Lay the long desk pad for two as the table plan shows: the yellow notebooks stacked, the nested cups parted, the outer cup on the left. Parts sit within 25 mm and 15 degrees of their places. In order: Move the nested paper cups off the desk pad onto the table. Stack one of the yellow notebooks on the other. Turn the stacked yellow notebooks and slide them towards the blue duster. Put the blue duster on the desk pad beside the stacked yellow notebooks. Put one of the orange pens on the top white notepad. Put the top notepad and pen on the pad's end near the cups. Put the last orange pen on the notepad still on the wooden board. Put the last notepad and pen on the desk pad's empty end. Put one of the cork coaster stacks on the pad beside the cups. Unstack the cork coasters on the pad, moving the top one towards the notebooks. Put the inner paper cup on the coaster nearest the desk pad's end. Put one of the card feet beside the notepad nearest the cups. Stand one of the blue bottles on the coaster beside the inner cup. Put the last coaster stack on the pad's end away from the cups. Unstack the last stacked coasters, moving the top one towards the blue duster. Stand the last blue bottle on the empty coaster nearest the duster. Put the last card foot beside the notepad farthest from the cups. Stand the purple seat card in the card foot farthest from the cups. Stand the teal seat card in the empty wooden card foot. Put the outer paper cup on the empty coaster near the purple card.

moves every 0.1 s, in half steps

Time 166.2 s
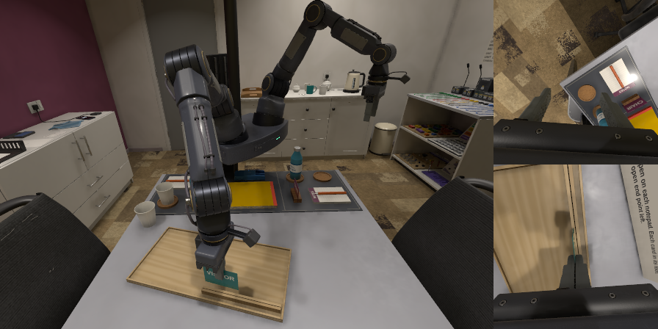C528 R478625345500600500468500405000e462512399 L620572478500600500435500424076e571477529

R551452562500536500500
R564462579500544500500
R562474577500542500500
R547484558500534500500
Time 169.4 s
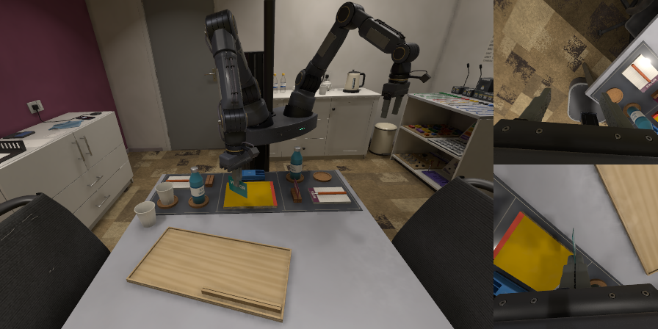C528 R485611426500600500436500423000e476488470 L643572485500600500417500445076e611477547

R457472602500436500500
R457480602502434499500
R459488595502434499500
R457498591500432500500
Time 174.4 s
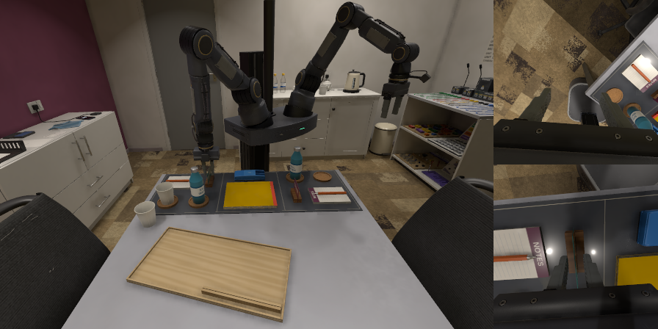C528 R450634483500600501600500499024e456499470 L644572485500600500417500445076e611477547

hold
hold
R501490502
R503470503499502498500e494466541
R499458503497508499500e495452555
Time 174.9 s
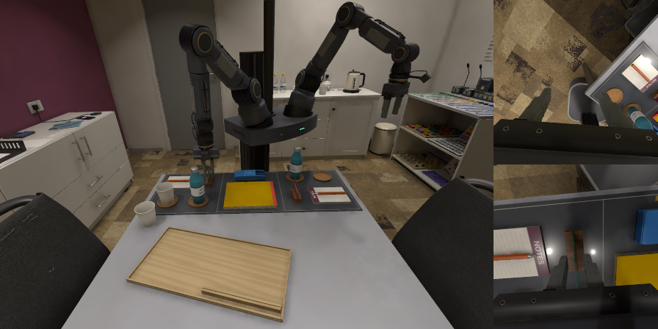C528 R450631483500600501600500499024e456495474 L643572485500600500417500445076e611477547

R496460501496522501500e510460539
R497470499496538501500e524472512
R498478494496552500500e526482501
R493482494496560501500e523486500
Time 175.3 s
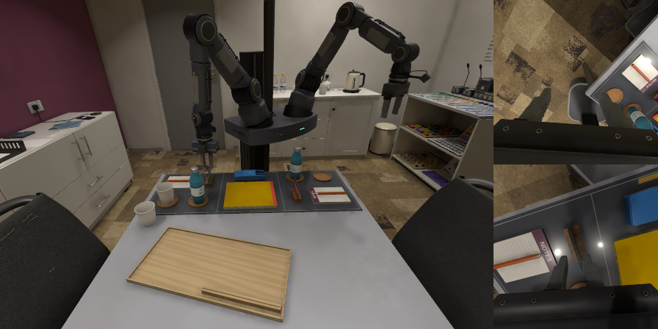C528 R450624483499600498596500473024e459488479 L644572485500600500417500445076e611478547

R489484493496564501500
R486482490496566501504
R482480487496566501500
R480480482499564503500
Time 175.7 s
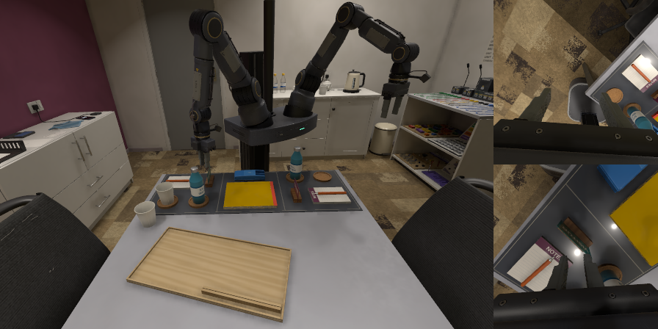C528 R447621480497600496573500432024e465486478 L644572485500600500417500445076e611478547

R473476478499564503500
R466474472500564500500
R456470463499566498500
R446468452499564498500
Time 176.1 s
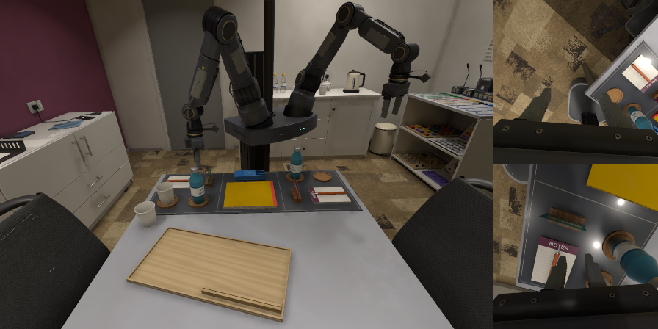C528 R439615473495600498532500405028e478487470 L644572485500600500417500445076e611478547

R438470442501564497500
R433476429500564496500
R428486416500564496500
R430498411499564496500
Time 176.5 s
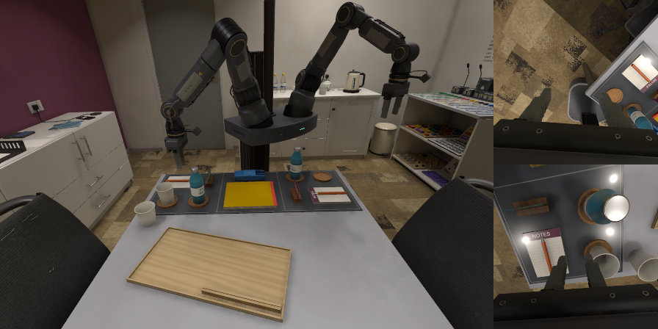C528 R425610458498600501486500401028e484499458 L644572485500600500417500445076e611477547

R434512405497566497500
R440524403497566499500
R443534400497566499500
R447540400497564499500
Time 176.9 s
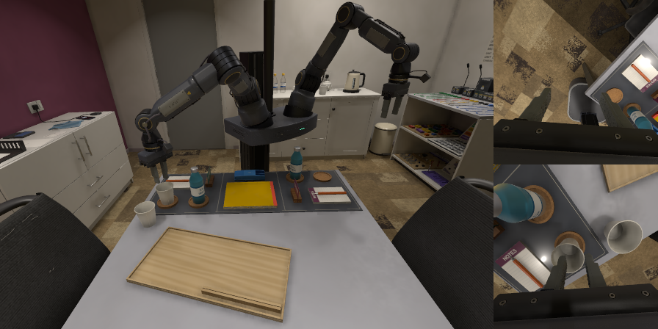C528 R411615437500600501441501419028e479518448 L643572485500600500417500445076e611477547

R451542405498560501500
R461538419496552501500
R470530438496540501500
R481518462496524501500
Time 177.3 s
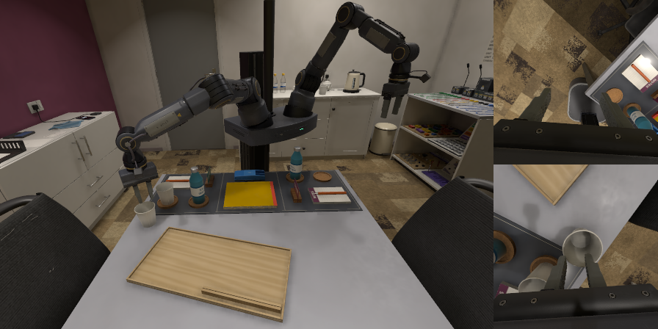C528 R403623419500600501415501447028e471536446 L643572485500600500417500445076e611477547

R492506484498510501500
R497498499497504499500
hold
R499498503498500501500
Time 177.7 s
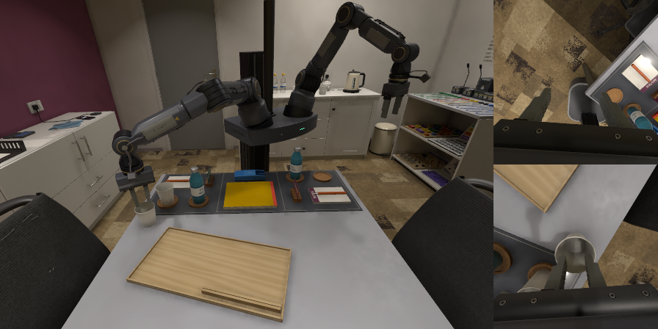C528 R402624417500600500413501451028e469538446 L644572485500600500417500445076e611477547

R501504502
R503520503
R503530503
R501528502
